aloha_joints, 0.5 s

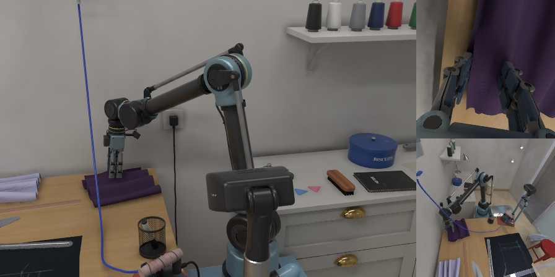R joints -40 13 117 5 86 -55, 720 421 843, -2 12 -99, -100 -9 1, 50. Camera -948 436 1636, 90 -21 -37, -22 -97 1
[-0.699, 0.232, 2.046, 0.093, 1.497, -0.965, 0.42]

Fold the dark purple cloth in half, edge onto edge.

[-0.695, 0.204, 1.987, 0.094, 1.498, -0.970, 0.42]
